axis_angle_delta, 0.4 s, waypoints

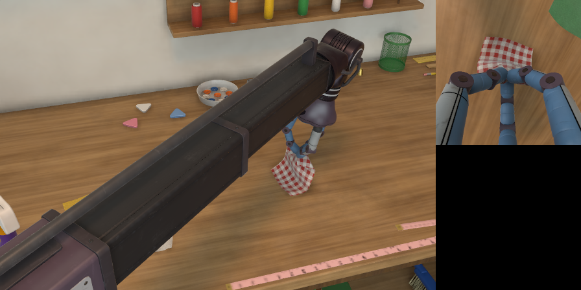R 948 -79 889, -12 19 -97, 80 60 2, 0, tips 0 -9 144, 5 3 142, -8 3 142. Camera 84 -362 1580, 69 39 -60, 49 -87 0

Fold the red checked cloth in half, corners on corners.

position: 0.4 -0.2 -0.6; rotation: -0.85 -0.53 0.00 12.6; gripper: 2.4; thumb: 0.0 2.4 -1.7; index: -2.6 -1.5 -2.3; middle: 2.9 -1.5 -2.4
